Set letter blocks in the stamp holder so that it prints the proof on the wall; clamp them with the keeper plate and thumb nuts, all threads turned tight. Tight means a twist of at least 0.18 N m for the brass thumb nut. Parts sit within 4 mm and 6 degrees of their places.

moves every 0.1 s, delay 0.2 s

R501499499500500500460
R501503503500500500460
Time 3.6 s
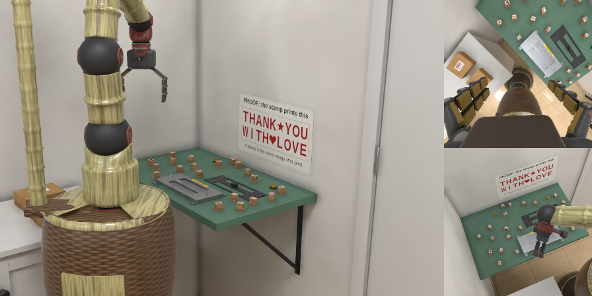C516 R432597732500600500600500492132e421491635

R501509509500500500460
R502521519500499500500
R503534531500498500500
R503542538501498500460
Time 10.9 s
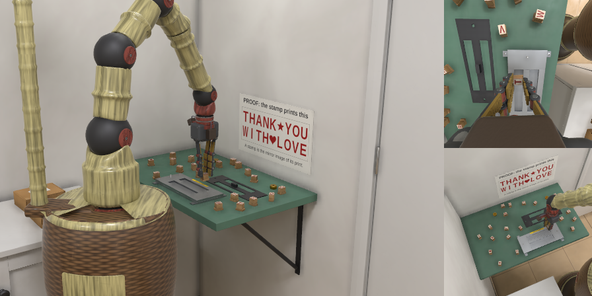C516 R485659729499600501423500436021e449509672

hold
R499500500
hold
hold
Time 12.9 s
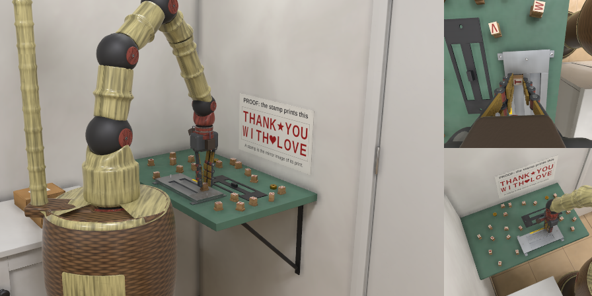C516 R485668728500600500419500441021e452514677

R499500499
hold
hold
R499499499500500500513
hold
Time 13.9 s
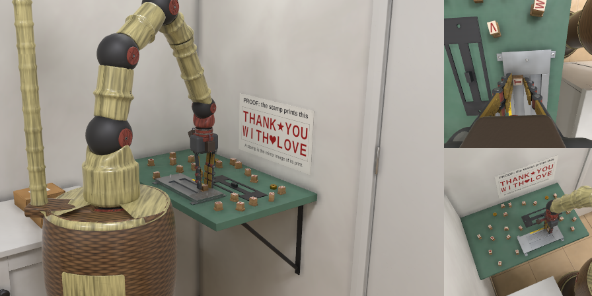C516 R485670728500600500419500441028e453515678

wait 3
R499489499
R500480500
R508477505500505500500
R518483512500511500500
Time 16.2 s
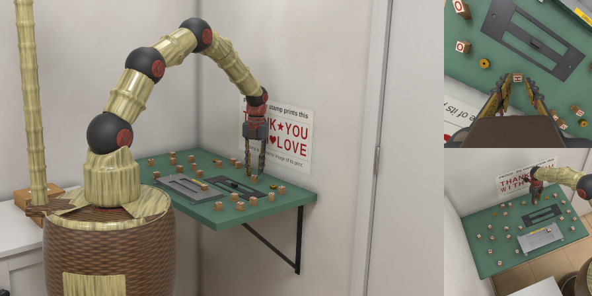C516 R533666760500600500406500535034e477537694

hold
R499504498
R500510497
R499512497
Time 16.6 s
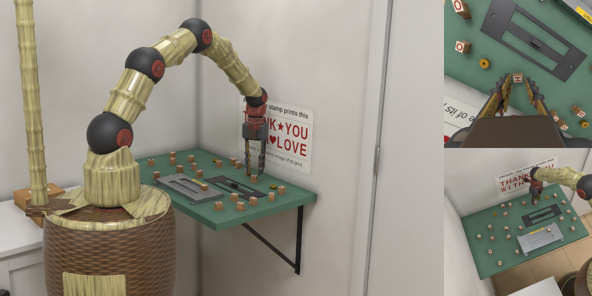C516 R533667760500600500406500535034e477537695

R499509499
R499504499
hold
hold
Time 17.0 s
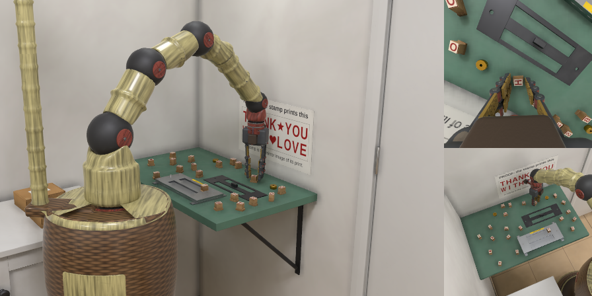C516 R533672760500600500406500535034e478539696

hold
R499498499500500500476
hold
hold
hold
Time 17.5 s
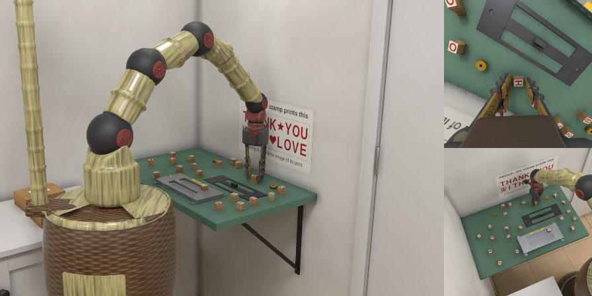C516 R533672760500600500406500535034e478540696

hold
hold
hold
hold
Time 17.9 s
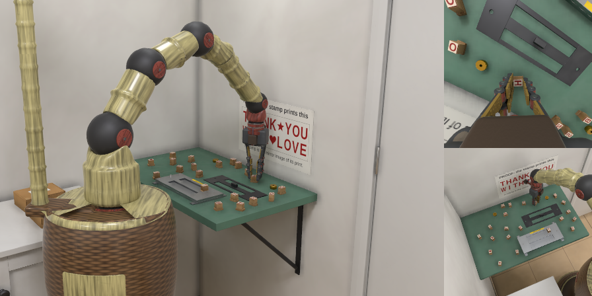C516 R533672760500600500406500535022e478540696

hold
hold
R499484499
R497471498500499500500
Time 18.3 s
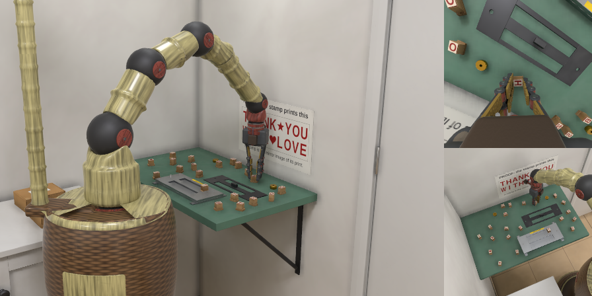C516 R533672760500600500406500535021e478540696

R490465495501495500500
R478472487500489500500
R462481478500479500500
R448489471499471500500
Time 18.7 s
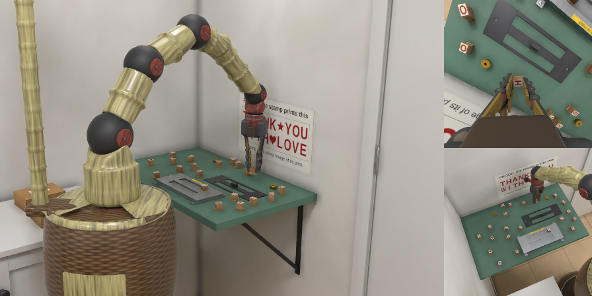C516 R531663759500600500405500533021e475534693

R440495467499468501500
R440497466499467501500
R440499465499466501500
R442499466499467501500
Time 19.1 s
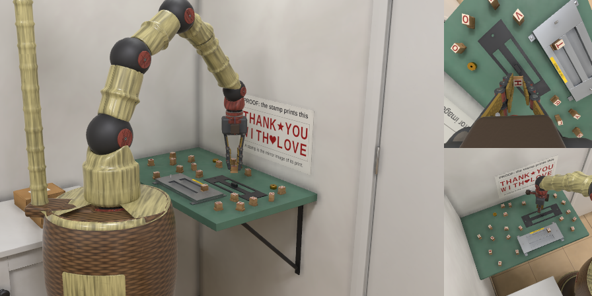C516 R509658747501600500400501491021e464521685

R450499471500472501500
R460499477500478501500
R474502485499486501500
R485504492499492501500
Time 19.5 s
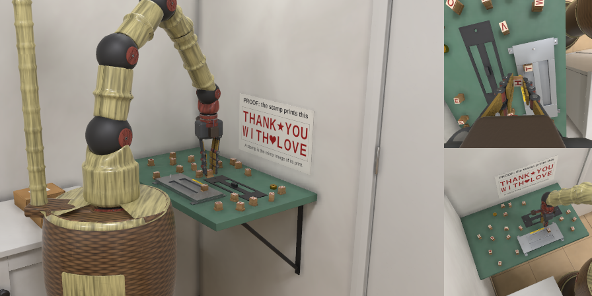C516 R487659735501600501413502450021e451512676

R494506496
R498505498500499501500
R500503499
hold
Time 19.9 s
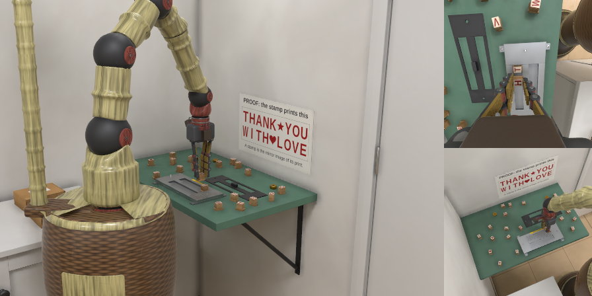C516 R482661732500600500419500441021e448511675

hold
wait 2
R500505499
R500511499e506506512
R501514498
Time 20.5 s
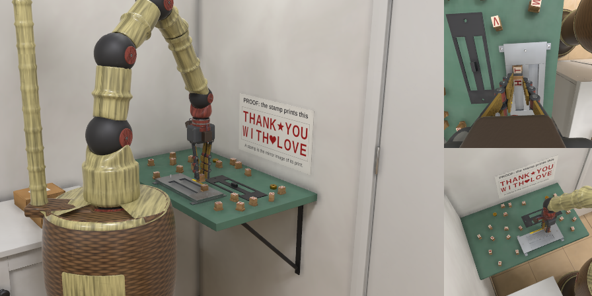C516 R482662732500600500419500441021e449512675

R501512498
R500510496
R499506497
R499503498
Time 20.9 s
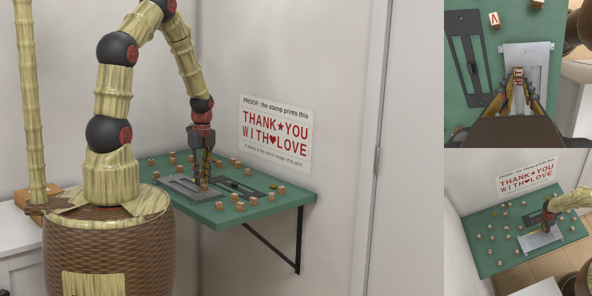C516 R483667732500600500419499441021e451514679

R499502498
R499501498
hold
hold
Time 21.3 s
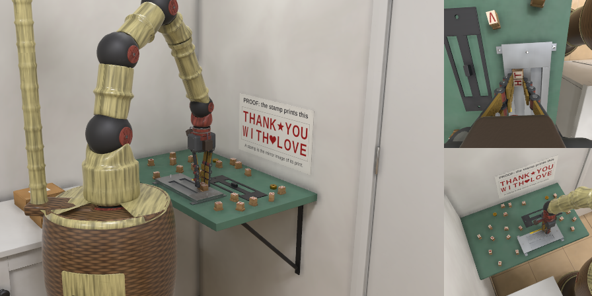C516 R483670731500600500419500441021e452515680

hold
hold
R499499499500500500513
hold
hold
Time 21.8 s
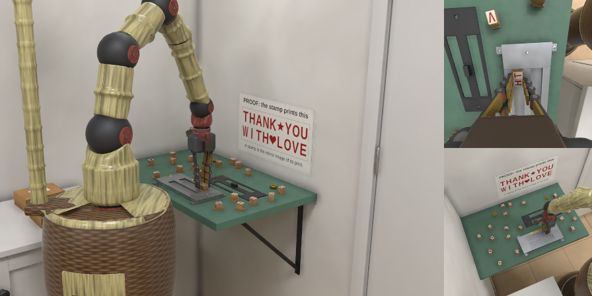C516 R483670731500600500419500441021e452515680

hold
R499498499
hold
hold
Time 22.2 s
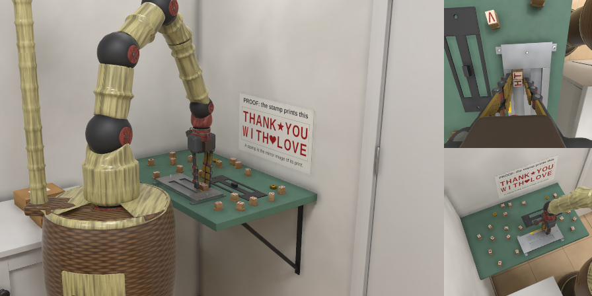C516 R483670731500600500419500441032e452515680

hold
R499489499
R500480498500501500500
R506476492500506500500
R513481483500513500500
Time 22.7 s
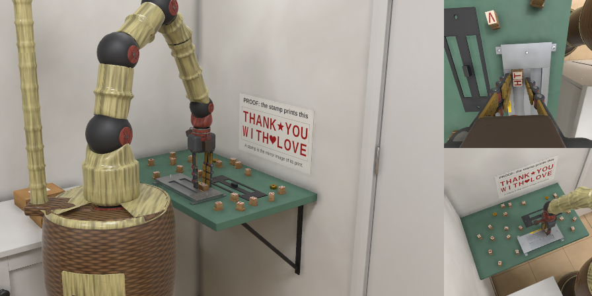C516 R482669731500600500419500441034e452515679

R525488469500524500500
R534494458500534500500
R539497451500540500500
R540498450499541499500
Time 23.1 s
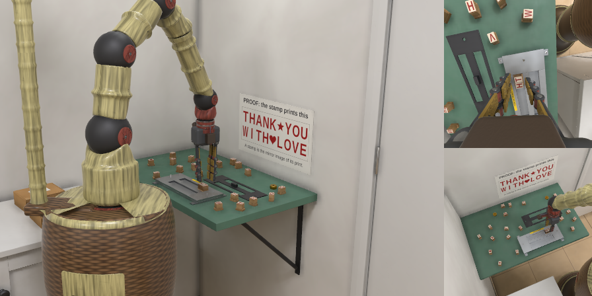C516 R488662724500600500410500457034e452510672

R540498450499540499500
R538499452499539499500
R533500458499534499500
R525501467498527499500
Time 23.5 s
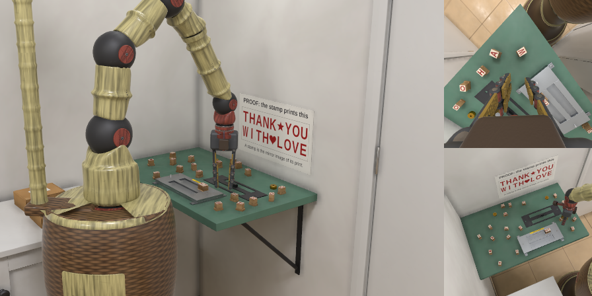C516 R504661704499600501401499512034e459509662

R516504479499518499500
R509507488499510499500
R503509494
R500508498
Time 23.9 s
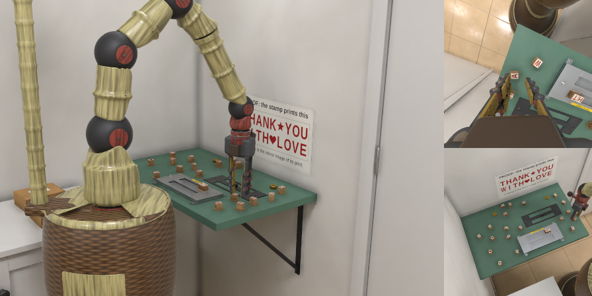C516 R515662690500600501413499550034e464509656

R499505499
R499502499
hold
hold
